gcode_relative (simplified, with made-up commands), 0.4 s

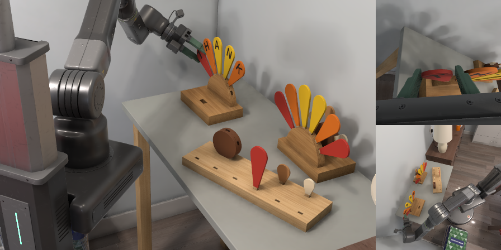R 738 -60 132, 14 -84 -52, -43 -53 73, 59. Base. Camera -984 -744 934, 79 34 -51, 40 -92 1

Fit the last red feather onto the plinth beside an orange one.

G91 G1 X-5.4 Y19.5 Z12.7 A0.6 B0.0 C-0.5 S58.6
